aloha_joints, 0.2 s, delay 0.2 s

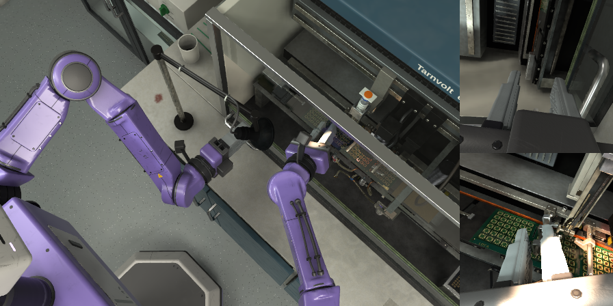R joints 80 37 82 93 -8 52 50, 706 -101 153, 93 18 -33, 31 -86 40, 16. L joints 106 12 46 114 -137 -108 78, 562 41 147, 99 0 -14, -14 0 -99, 38. Torso joints 828. Camera 289 -267 1173, 20 27 -94, 71 -71 -6
[1.845, 0.213, 0.797, 1.992, -2.388, -1.885, 1.368, 0.41, 1.403, 0.649, 1.434, 1.627, -0.139, 0.912, 0.880, 0.17, 0.828]

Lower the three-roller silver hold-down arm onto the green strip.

[1.845, 0.213, 0.796, 1.993, -2.388, -1.886, 1.369, 0.41, 1.278, 0.699, 1.562, 1.633, -0.223, 0.778, 1.161, 0.11, 0.828]
